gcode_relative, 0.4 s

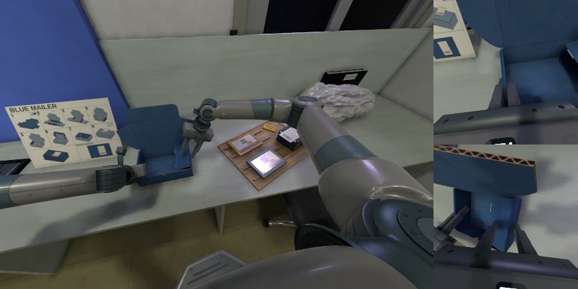R 604 -50 74, 4 44 -89, -10 -89 -45, 46. L 631 176 33, 67 -7 -74, -11 -99 0, 9. Base. Head -20 46. Camera 131 -28 613, 65 -24 -72, -34 -94 0

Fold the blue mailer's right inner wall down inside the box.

T1 G91 G1 X0.2 Y1.5 Z-22.2 A-22.1 B-13.4 C-0.2 S36.4
T2 G91 G1 X0.2 Y0.9 Z-0.3 A0.0 B0.0 C0.0 S6.1
